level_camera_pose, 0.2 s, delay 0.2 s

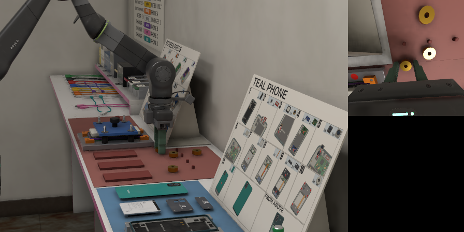R -34 483 1632, 0 100 0, 26 0 -97, 36. Base. Camera 498, 0 23 97, 100 -1 0
R491621658500600500526500403036 B500500500

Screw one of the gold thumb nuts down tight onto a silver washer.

R491621658500600500526500403002
